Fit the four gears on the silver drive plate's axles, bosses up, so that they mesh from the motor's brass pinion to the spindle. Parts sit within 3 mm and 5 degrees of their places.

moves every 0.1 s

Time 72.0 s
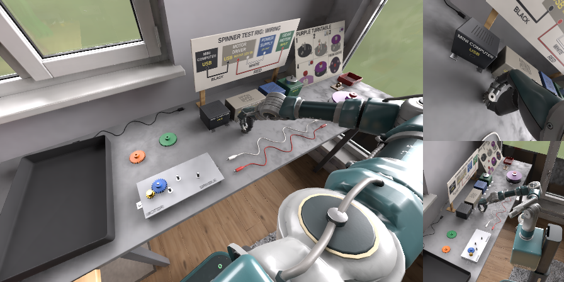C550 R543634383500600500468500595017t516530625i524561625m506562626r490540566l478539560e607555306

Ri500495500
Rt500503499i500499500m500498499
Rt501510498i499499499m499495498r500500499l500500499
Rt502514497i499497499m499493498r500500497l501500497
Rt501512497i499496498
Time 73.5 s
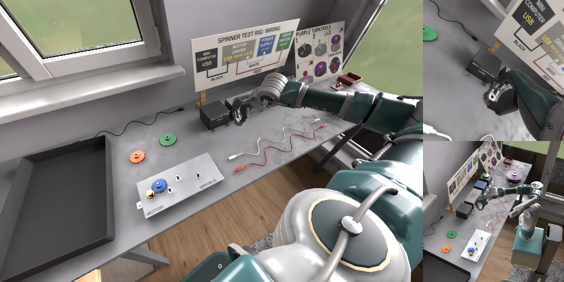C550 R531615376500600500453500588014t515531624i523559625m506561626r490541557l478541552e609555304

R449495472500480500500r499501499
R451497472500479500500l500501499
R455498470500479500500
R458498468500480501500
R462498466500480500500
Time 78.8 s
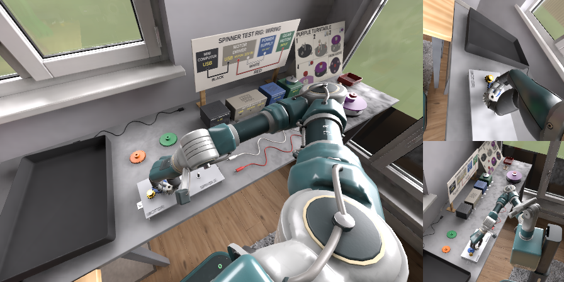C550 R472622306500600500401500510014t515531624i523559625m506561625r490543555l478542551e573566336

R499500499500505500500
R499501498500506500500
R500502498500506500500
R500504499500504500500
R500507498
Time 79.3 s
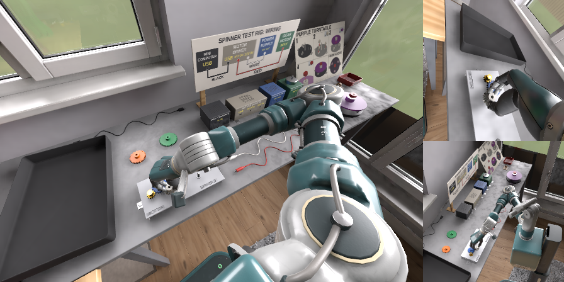C550 R472622307499600500402500519014t515531624i524559625m506561625r490543555l478542551e572567336

R500508498
R500508498
hold
R500503499
Rt500512497i499496499
Rt500513497i499495499m500493497
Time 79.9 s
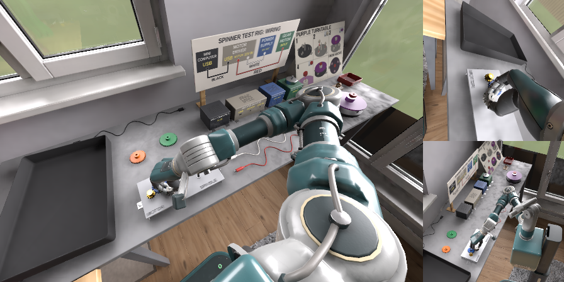C550 R472624307499600500402499519014t515531624i524559625m506560625r490543555l478542551e572569336

Rt501515496m500492497
Rt500507498i499497499m500496498
Rt500500499i500500499m499500500
R500502498t500499500i500501500m500501500
R500501498t500498500i500502500m500502500
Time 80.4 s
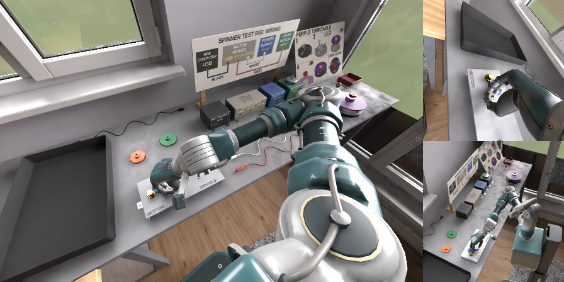C550 R472624307499600500402499519017t515529624i524560625m506561625r490543555l478542551e572569336

R500499499t500498500i500503500m500503500
R500497499t500497500i500503500m500503500
R500490499t500496500i500507500m500507500r500499504l500499503
R500480498t500497500m500505500r500499503
R496470502500501500500r500498507l501498506
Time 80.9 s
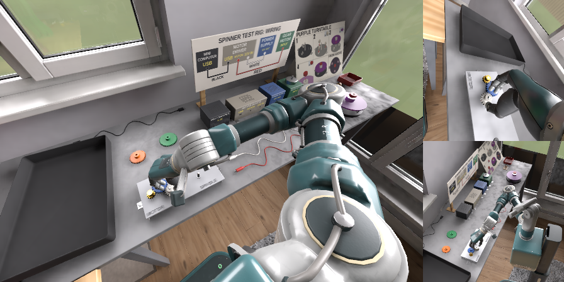C550 R472618306500600500402500519028t515525624i524567625m506569625r490542559l478541553e572567336

R488462509i500502500r500499504l500499503e491477505
R477469520500502500500l500500503e482479508
R466486530500503500500r500500502l500500502
R460503537500504500500r500500502
R457510540500505500500r500500502
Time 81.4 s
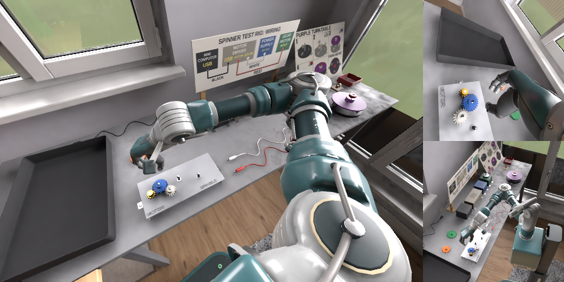C550 R458611320500600499403500524029t515525624i524568625m506569625r490541564l478540558e563562340

R457511540501505500500r500500502l501500501
R457511540501505500500
R458511540501505501500
R458512540501504501500r500499501l500499501
R461518537501504501500e466503503
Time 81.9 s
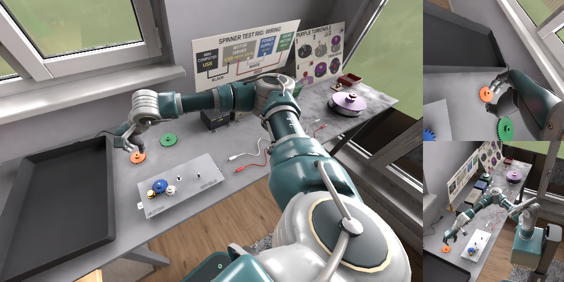C550 R437616340500600499405500531029t515525624i524568625m506569625r490540566l478539559e545565343

R466527532e468506501
R477531523e477511499
R488527511
R497519503
R500509500
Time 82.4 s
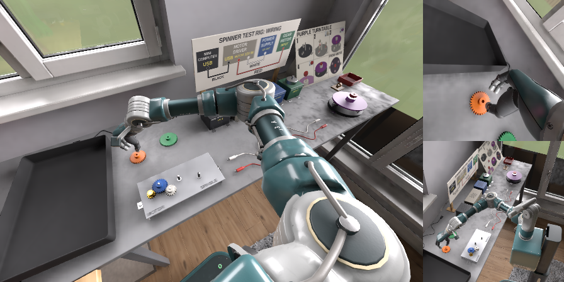C550 R429627348500600500405500532029t515525624i524568625m506569625r490540566l478539559e535569343

hold
hold
hold
R502503495
R504506492
R506510491
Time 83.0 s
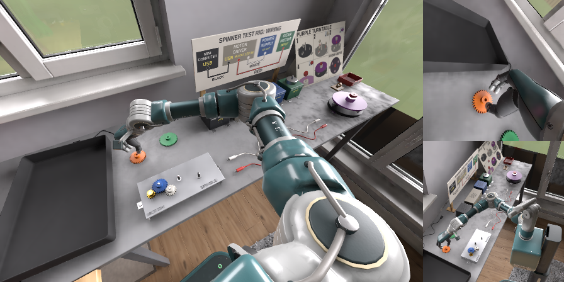C550 R430628347500600500405500533029t515525624i524568625m506569625r490540566l478539559e535570343

R505513492
R503514494
R501514497t500502500i500498500m500498500
R500510499t500504500i500496500m500495500
R500506499t500504500
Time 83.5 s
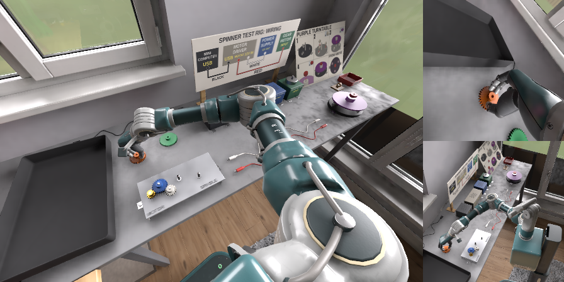C550 R431634345499600500405500533024t515526624i524566625m506566625r490540566l478539559e536572342

Rt500504500i500496500m500495500
Rt500504500i500496500m500495500
Rt500504500i500496500m501500500
Rt500505500i500496500
Rt500505500i500496500m500501499
Rt500506500i499500500
Rt500506500
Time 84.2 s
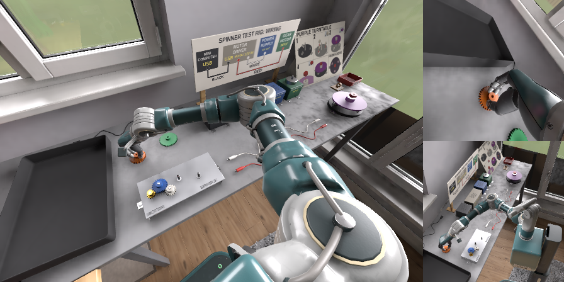C550 R431634345500600500405500533017t514531625i524561626m506565625r490540566l478539559e536572343

Rt501502499i499498499
Rt501507498i500494499m500497499r500500499l501500499
Rt502511496i499491498m500494498r500500497l501500497
Rt502515495i499491497m500492497
R500499498r500500497
R500491498r500500497l501501497
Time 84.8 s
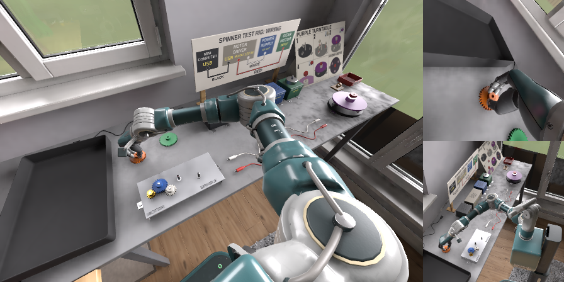C550 R431634345500600500405500533013t515533624i524559625m506564625r490540563l479539557e536572342

R502476499t501511497i499494498m500495498
R504459499500499500500t501509498i499495499m500496499r500500497
R516456500500498500500r500501497l500500498
R534464501500496500500t501510497l500500498
R550478499500495500500m499495498r500501497l500500498
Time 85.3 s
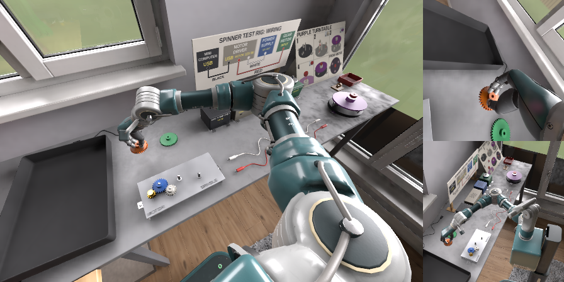C550 R440616346500600500404500529014t515533624i524560626m507564625r490540558l479540553e544565343

R556486493500495500500t501512496i498494498m499494498l500501498
R554493482500495499500t501513496i498493498r500501498
R549496470500494499500t501514496m500493498
R542497460500495499500i499492497r500502499l500501499
R536498454500496499500m500493497
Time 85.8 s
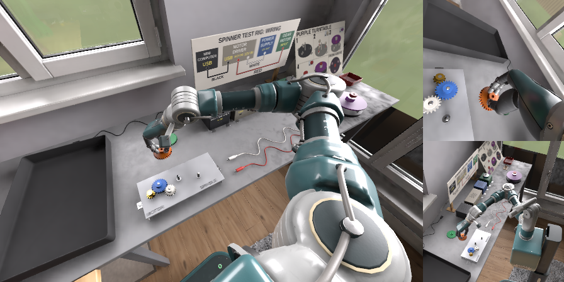C550 R464612334499600501402499521013t514533624i524559625m506564625r490542556l478541551e569562338

R527499459
R518500469499499500500
R509500482
R503501491t502513496i499495498m500495498
Rt502510497i499496499m500496499
